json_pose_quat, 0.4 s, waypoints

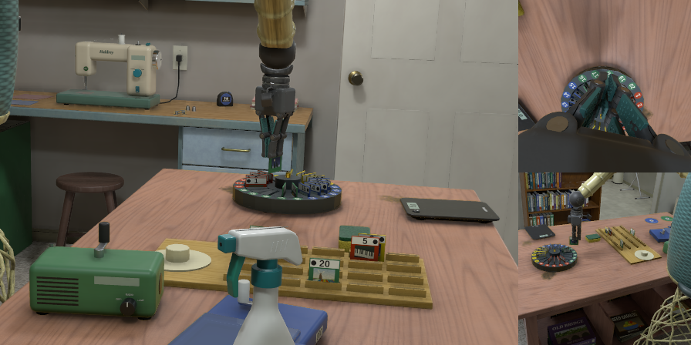R 765 -58 916, -1 -1 -100, -55 84 0, 2. Base. Camera -16 -1784 1271, 39 90 -21, 92 -39 4
{"arm": {"position": [0.765, -0.058, 0.916], "rotation": [0.004, 0.287, -0.958, 0.002], "gripper": 0.002}, "base": [0.000, 0.000, 0.000]}

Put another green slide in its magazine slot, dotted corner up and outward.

{"arm": {"position": [0.780, -0.024, 0.884], "rotation": [0.000, 0.345, -0.939, -0.003], "gripper": 0.000}}
